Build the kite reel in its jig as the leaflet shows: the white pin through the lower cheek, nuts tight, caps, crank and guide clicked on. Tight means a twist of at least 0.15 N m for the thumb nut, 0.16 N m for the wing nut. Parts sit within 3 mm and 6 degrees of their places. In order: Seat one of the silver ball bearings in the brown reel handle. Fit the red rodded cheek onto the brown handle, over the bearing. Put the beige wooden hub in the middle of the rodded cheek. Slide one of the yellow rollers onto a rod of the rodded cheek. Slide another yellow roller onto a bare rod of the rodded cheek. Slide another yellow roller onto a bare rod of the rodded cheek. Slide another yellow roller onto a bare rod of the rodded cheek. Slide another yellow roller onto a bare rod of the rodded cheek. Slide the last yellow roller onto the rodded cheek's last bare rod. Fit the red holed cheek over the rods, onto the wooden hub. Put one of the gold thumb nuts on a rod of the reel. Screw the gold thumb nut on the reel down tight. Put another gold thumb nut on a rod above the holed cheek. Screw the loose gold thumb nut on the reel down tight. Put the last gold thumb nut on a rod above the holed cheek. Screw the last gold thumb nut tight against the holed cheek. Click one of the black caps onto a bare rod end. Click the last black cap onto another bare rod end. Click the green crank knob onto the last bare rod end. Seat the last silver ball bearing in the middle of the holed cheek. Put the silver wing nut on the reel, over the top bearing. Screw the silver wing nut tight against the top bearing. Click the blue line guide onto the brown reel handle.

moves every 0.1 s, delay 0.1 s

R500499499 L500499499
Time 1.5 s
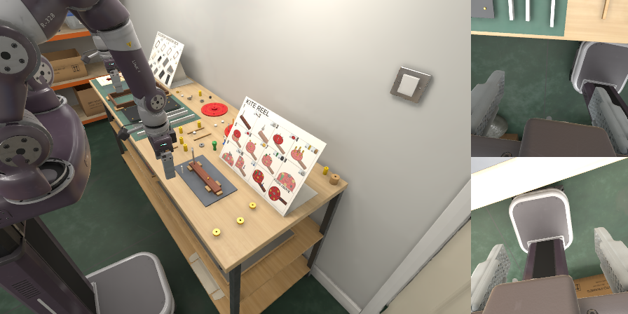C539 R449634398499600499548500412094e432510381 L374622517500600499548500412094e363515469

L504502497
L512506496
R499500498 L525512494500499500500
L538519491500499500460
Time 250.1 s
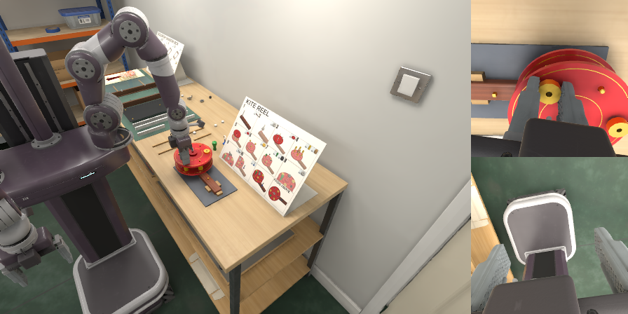C539 R379668335499600501419500441094e359545349 L453667446500600501455499589023e432543441

L499500500499500500512
L499500500500500500500
hold
L499499500500488499500
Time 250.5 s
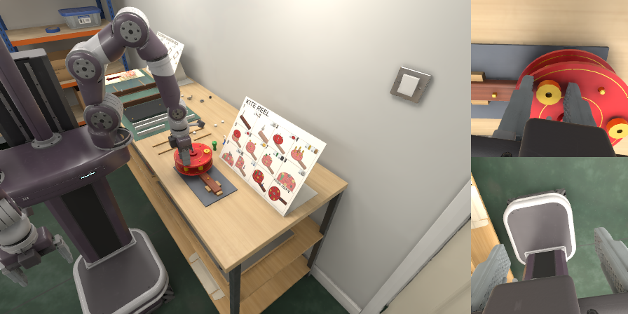C539 R379668335499600501419499441094e359545349 L453667446500600500455500589035e433543441

L499499500500465499500
L499499500500449500500
L499499500499445500500
L499499500499444500500
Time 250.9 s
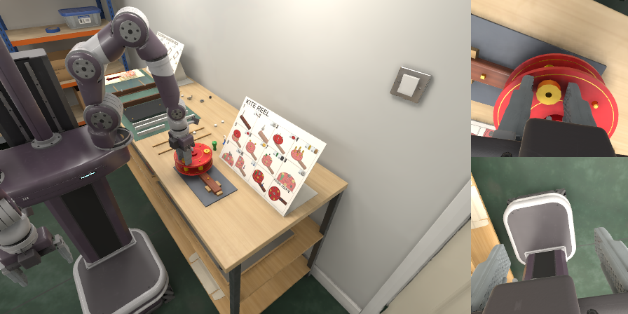C539 R379668335499600501419500441094e359545349 L453667446500600500415500552035e432543441

L499499500500444500500
L499499500500445500500
L499499500500445500500
L499499500500444500500
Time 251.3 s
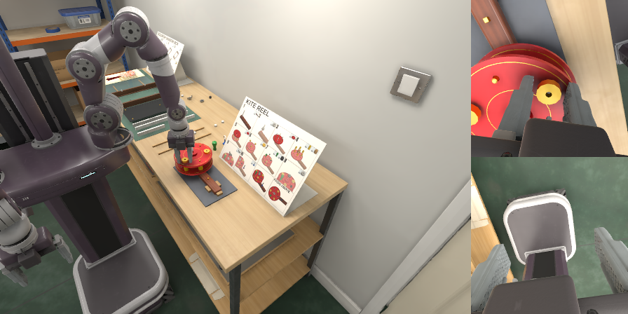C539 R379668335499600501419500441094e359545349 L453667446500600500404500471035e433543441

L500499500499444500500
Re501500500 L500499500499444500500e497502500
L499500500500444500500
L498500500500445500500
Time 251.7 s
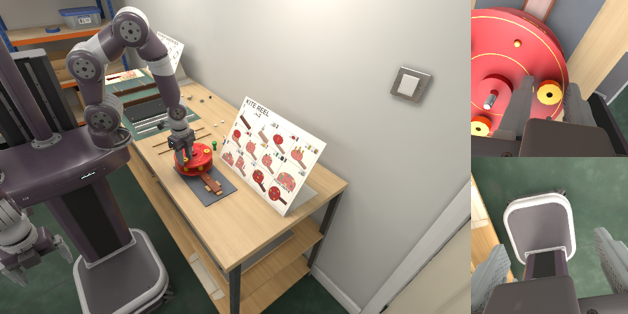C539 R379668335499600500419499441094e359544349 L453667446500600500459500409035e432543441

L499499500500445500500
L499499500499444500500
L500499500499444499500
L499499500500444500500
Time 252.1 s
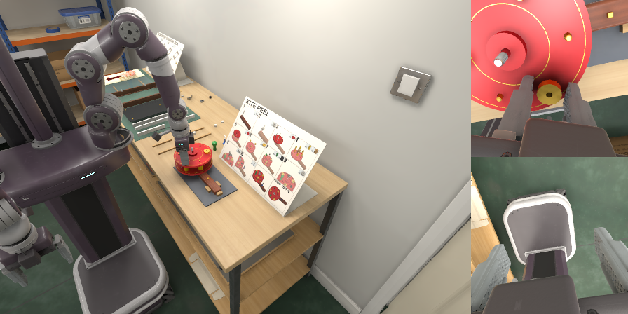C539 R379668335499600501419500441094e359544349 L453667446500600500531500405035e432543441

L499499499500445500500
L499499499500445500500
L499499500499445500500
L499499500499444499500
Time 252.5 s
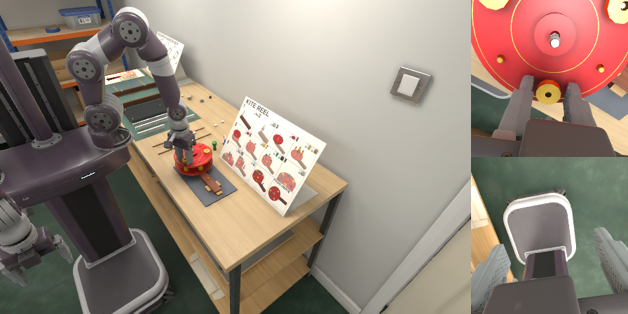C539 R379668335499600501419500441094e359544349 L453667446500600500595500470035e432543441

L499499500500444499500
L499499500500444500500
L499500500500445500500
L499500500500445500500
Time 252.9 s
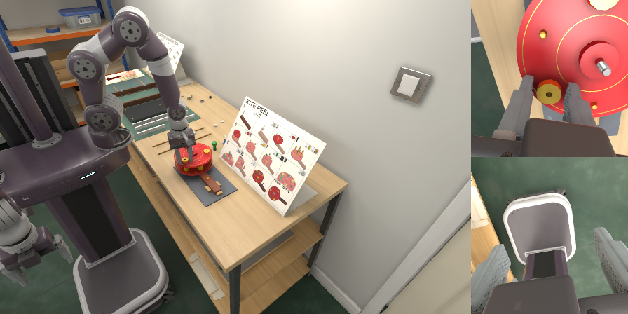C539 R379668335499600501419500441094e359544349 L453667446500600500591500542035e433543441

L499499500500444500500
L499499500500457499465
L499499500500480499500
L499499500500495500500
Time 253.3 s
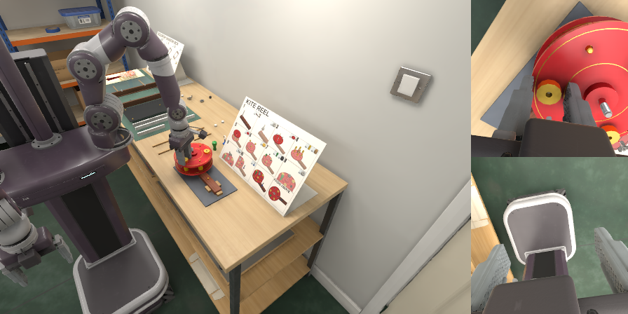C539 R379668335499600501419500441094e359544349 L453667446500600500533500594024e433543441

hold
hold
hold
L499499500500524500500
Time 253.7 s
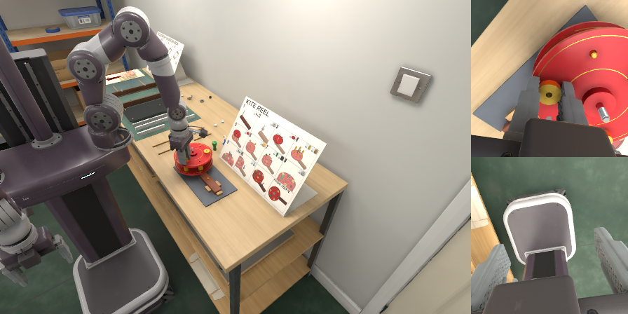C539 R379668335499600501419500441094e359544349 L453667446500600500531500595023e433543441

L499499500500547500500
L499499500500555500500
L499499500500556500500
L499499500500556500500
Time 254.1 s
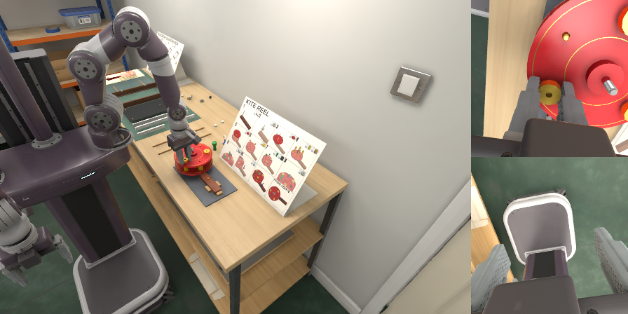C539 R379668335499600501419499441094e359544349 L453667446500600500589500546023e433543441

L499499500500555500500
L499499500500555500500
L499499500500556500500
L499499500500556500500
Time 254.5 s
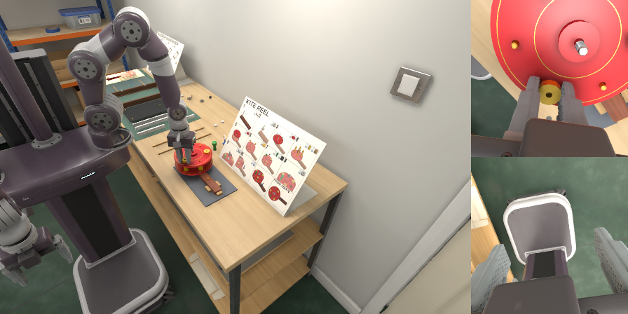C539 R379668335499600501419500441094e359544349 L453667446500600499593500464023e433543441

L499499500501556500500
L499499500501556499500
L499499500500556500500
L499499500500555500500
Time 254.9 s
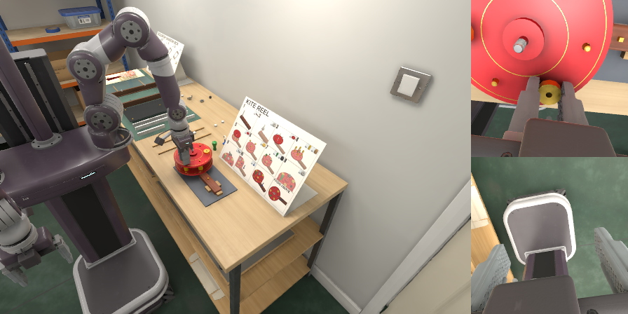C539 R379668335499600501419500441094e359544349 L453667446499600500535500406023e433543441

L499499500500556500500
L499499500501556500500
L499499500501555499500
L499499500500556499500
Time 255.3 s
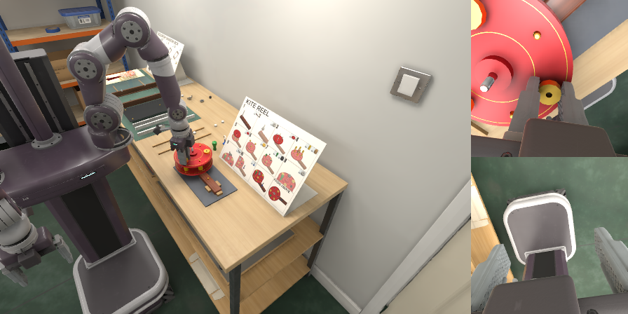C539 R379668335499600501419500441094e359544349 L453667446500600500453500412023e433543441

L500499500500556500500
L500499500500556500500
L499499500500555500500
L499499500500555499500
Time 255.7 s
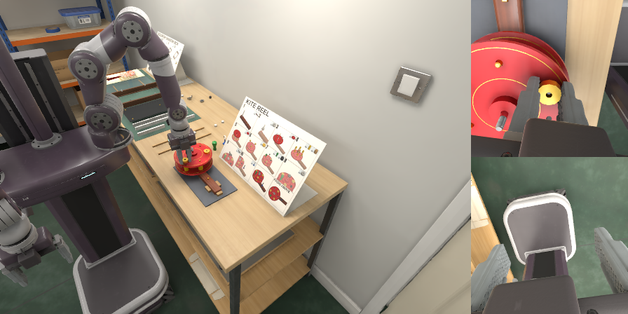C539 R379668335499600501419500441094e359544349 L453667446499600500403499477023e434543441

L499499500500556499500
L499499500500556499500
L499499500501556500500
L499499500501556500500
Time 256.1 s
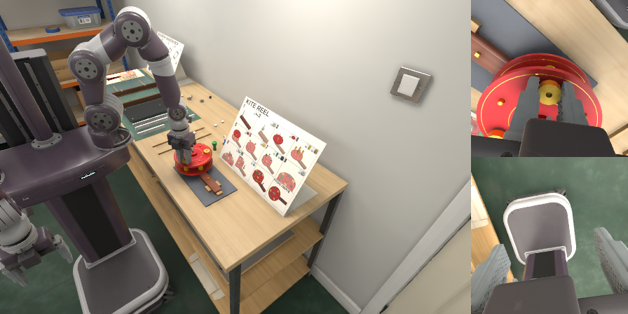C539 R379668335499600501419500441094e359544349 L453667446500600500413500549023e433543441

L500499500500551500500
L500499500500532499500
L499499500500512499500
hold
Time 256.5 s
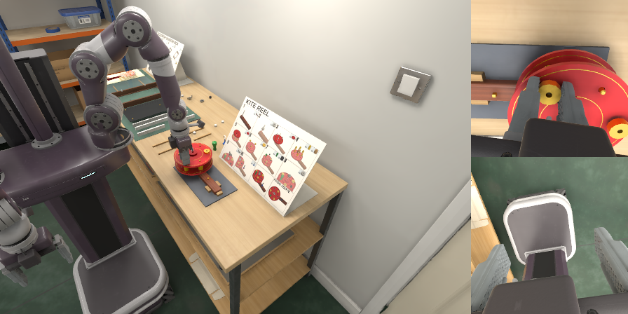C539 R379668335499600501419500441094e359544349 L453667446500600500456500590023e434543441

hold
L499499500500499500515
L499499500500499500512
L499499500500500500500
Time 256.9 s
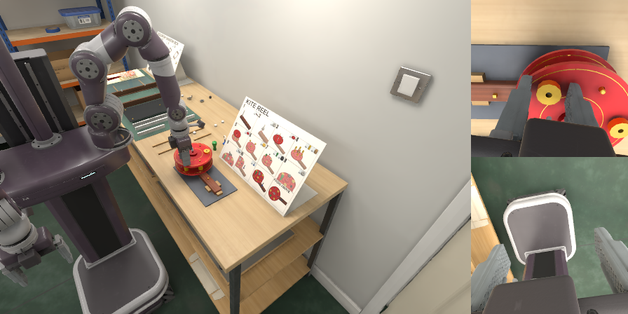C539 R379668335499600501419500441094e359544349 L453667446500600500456500590038e434543441

hold
L499499500500496500500
L499499500500477500500
L499499500500456500500
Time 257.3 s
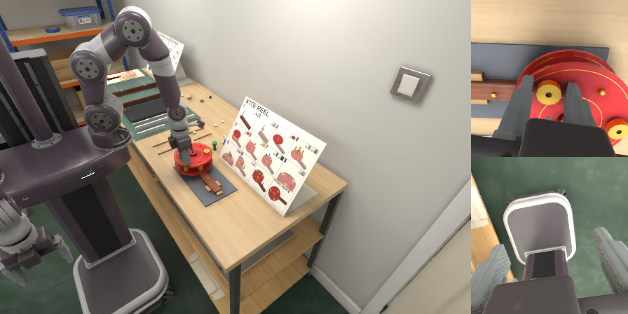C539 R379668335499600501419500441094e359544349 L453667446500600500450500586035e434543441

L499500500500446500500
L499500500500444500500
L499499500500444499500
L499499500500445499500
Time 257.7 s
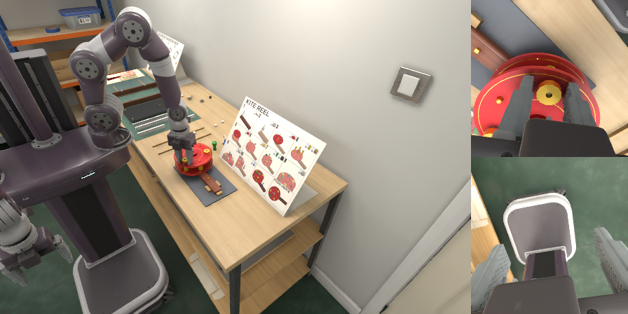C539 R379668335499600501419500441094e359544349 L453667446500600500403500524035e434543441

L499499500499445500500
L499499500499444500500
L499499500500444500500
L499499500500444500500
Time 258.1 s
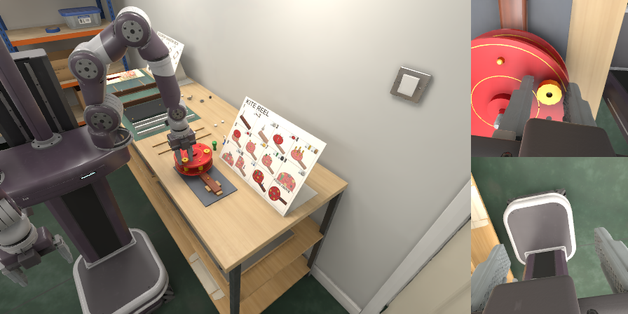C539 R379668335499600501419500441094e359544349 L453667446500600500418500443035e434543441

L499499500500445500500
L499499500499445500500
L499499500499444500500
L499500500500444500500
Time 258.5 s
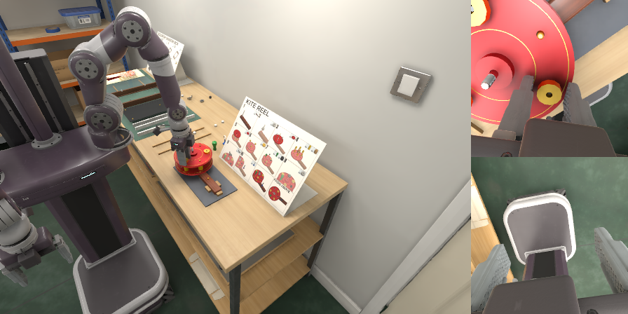C539 R379668335499600501419500441094e359544349 L453667446500600500499500400035e434543441

L499500500500444500500
L499499500499445500500
L499499500499445500500
L499499500500444500500
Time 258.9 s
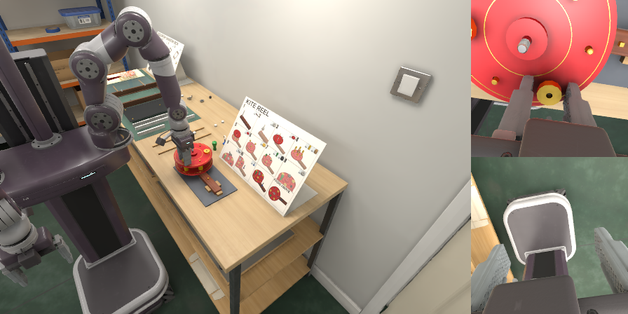C539 R379668335499600501419500441094e359544349 L453667446500600499566500425035e434543441

L499499500500444500500
L499499499500445500500
L499499500500445499500
L499499500500444499500
